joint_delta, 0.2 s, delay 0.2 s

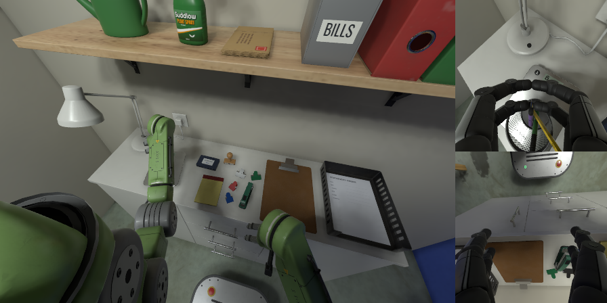R joints -40 -55 68 109 107 149 66, 305 -71 110, 23 -5 -97, 4 100 -4, 126, tips 18 -74 147, 18 74 147, -18 74 147, -18 -74 147. L joints 22 1 56 58 12 -106 140, 568 494 129, 26 50 -83, 70 -68 -19, 0, tips 19 7 131, 18 -6 131, -18 -10 131, -18 12 131. Torso joints 687. Camera 108 21 732, 65 17 -74, 26 -97 0

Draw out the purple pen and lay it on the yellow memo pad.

L500503500498501498500500t500499498i500504497m500506498r500495498
